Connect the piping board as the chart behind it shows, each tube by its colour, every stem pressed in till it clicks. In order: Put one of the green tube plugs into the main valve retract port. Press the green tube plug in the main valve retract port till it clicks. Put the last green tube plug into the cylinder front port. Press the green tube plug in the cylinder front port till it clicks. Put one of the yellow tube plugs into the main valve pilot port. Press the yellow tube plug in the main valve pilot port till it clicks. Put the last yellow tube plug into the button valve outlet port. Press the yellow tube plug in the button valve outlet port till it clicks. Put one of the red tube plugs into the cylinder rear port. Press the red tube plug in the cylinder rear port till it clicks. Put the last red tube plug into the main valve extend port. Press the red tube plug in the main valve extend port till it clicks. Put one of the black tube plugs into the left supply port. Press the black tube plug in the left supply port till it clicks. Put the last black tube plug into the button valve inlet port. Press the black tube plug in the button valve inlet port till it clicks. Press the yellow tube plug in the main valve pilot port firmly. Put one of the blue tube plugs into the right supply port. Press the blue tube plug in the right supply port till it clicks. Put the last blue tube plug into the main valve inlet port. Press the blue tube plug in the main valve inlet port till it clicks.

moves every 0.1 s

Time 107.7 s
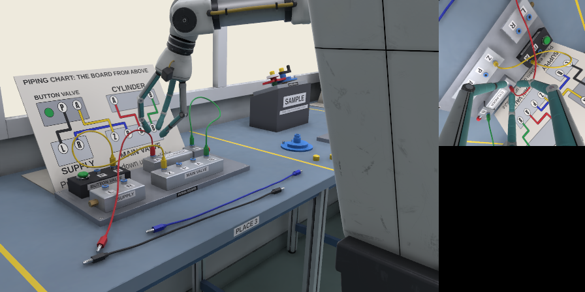C517 R462560487470594517425466556026t500481700i517509700m483510700e570485443

R491487445479518489500
R489493448476521487500
R488498450475522486500
R487501452475522486500
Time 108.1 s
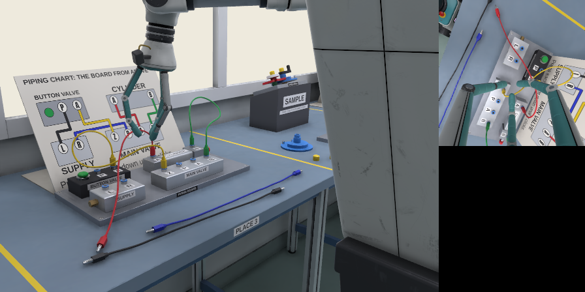C517 R459559468486599496438494579026t500481700i517509700m483510700e559482443

R486505453475521487500
R486508454475521487500
R486511455475522487500
R486514455476522487500e462513488
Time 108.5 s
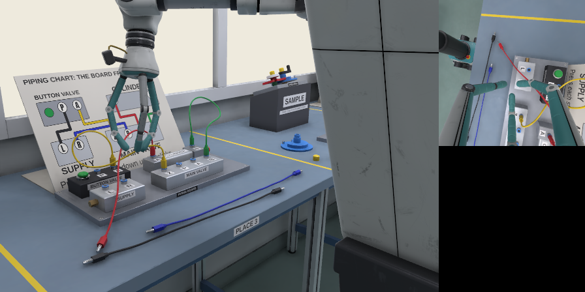C517 R455562451496595470461527588026t500481700i517509700m483510700e545484440

R486517456476522487500e463516487
R487520457476521487500e467520485
R487524457476521488500e470525485
R487528458478519489500
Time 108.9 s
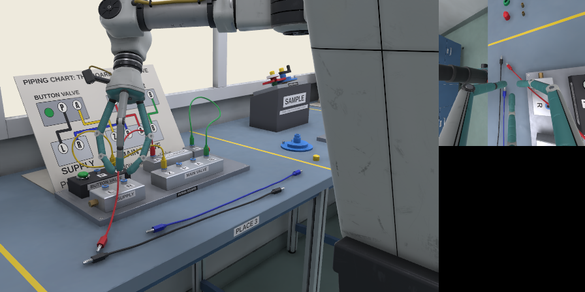C517 R451567437499585448486552584026t500481700i517509700m483510700e534490435

R489528462483515491500
R491527468489510494500
R495525476494506497500
R497522483
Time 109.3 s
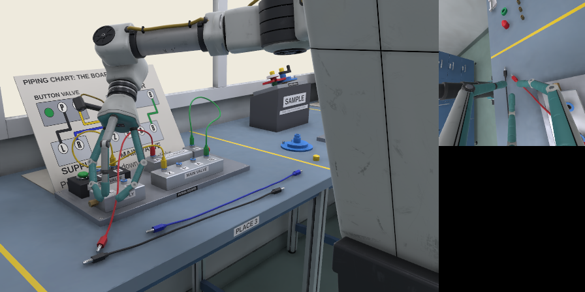C517 R448577425498575434503566575026t500481700i517509700m483510700e529498432

R499514490
hold
hold
hold
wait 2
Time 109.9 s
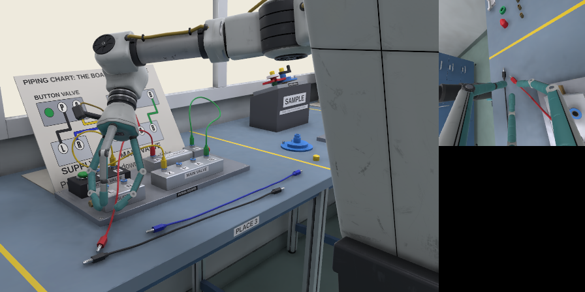C517 R447580423497575434503566575026t500481700i517509700m483510700e529501431

R500506493501501500500
R500513486501503500500
R500519481501504500500
R501521479501504500500
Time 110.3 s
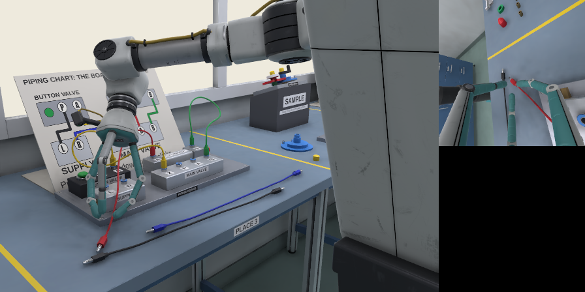C517 R447584420496576435505565576026t500481700i517509700m483510700e532503432

R500519481501503500500
R499516483501502500500
R499513487e500505499
R499510490t500503500i497498500m503498500
